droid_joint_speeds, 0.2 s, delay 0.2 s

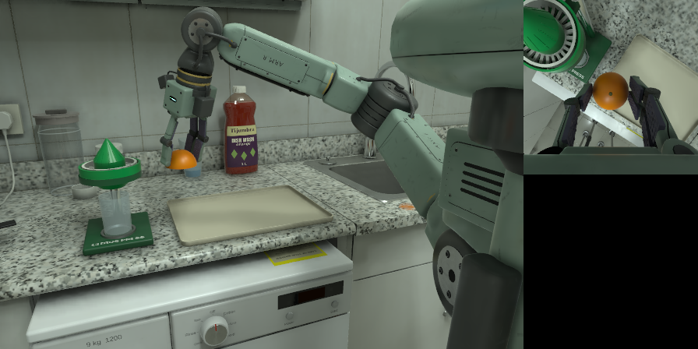R joints 14 112 -67 88 -80 97 42, 688 326 1076, 26 21 -94, 61 -79 0, 59. Torso joints 592. Base. Camera -61 359 1241, 93 -25 -28, -27 -96 -1

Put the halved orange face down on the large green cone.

[-0.72, 0.25, -0.25, -0.92, -0.06, 0.11, -0.23, 0.53, 0.001, 0.000, 0.000, 0.00]
